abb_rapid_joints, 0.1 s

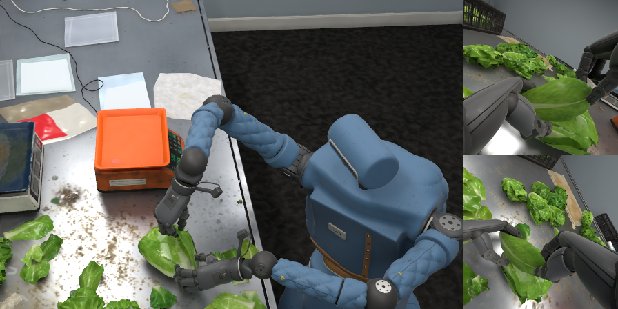R joints -11 140 49 83 110 -83 40, 651 -327 136, -28 -5 -96, 94 -20 -26, 2, tips 16 37 124, 24 55 125, 6 56 125, -13 40 67. L joints 115 -4 -86 70 65 -30 104, 672 -273 53, -17 -88 -44, -98 16 6, 48, tips 17 -17 123, 26 -78 125, 6 -86 125, -16 -84 121. Torso joints 65. Camera 1542 451 1382, -63 -44 -64, -60 80 4
T_ROB_R: MoveAbsJ [-11.4,140.1,49.2,83.4,110.1,-82.7,39.8], vmax, fine, tool0;
T_ROB_R: g_MoveTo 1.6;
T_ROB_R: Set_thumb [16.3,37.3,124.4];
T_ROB_R: Set_index [24.2,55.1,125.3];
T_ROB_R: Set_middle [5.6,55.6,125.2];
T_ROB_R: Set_ring [-13.1,40.3,66.5];
T_ROB_L: MoveAbsJ [114.9,-3.7,-86.3,70.0,64.8,-29.7,104.3], vmax, fine, tool0;
T_ROB_L: g_MoveTo 48.4;
T_ROB_L: Set_thumb [16.9,-17.0,123.5];
T_ROB_L: Set_index [26.4,-78.3,124.7];
T_ROB_L: Set_middle [5.6,-85.5,125.1];
T_ROB_L: Set_ring [-15.9,-83.5,121.0];
Set_torso [64.7];

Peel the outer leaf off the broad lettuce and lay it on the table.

T_ROB_R: MoveAbsJ [-11.2,139.6,49.3,83.2,110.2,-82.7,39.5], vmax, fine, tool0;
T_ROB_R: g_MoveTo 0.3;
T_ROB_R: Set_thumb [18.3,54.3,117.4];
T_ROB_R: Set_index [24.2,50.1,122.3];
T_ROB_R: Set_middle [5.6,50.6,121.2];
T_ROB_R: Set_ring [-13.1,40.3,63.5];
T_ROB_L: MoveAbsJ [114.9,-3.8,-86.3,70.0,64.8,-29.7,104.3], vmax, fine, tool0;
T_ROB_L: g_MoveTo 31.1;
T_ROB_L: Set_thumb [17.0,-20.8,123.4];
T_ROB_L: Set_index [26.4,-76.5,124.7];
T_ROB_L: Set_middle [5.6,-81.5,125.1];
T_ROB_L: Set_ring [-16.0,-84.0,121.0];
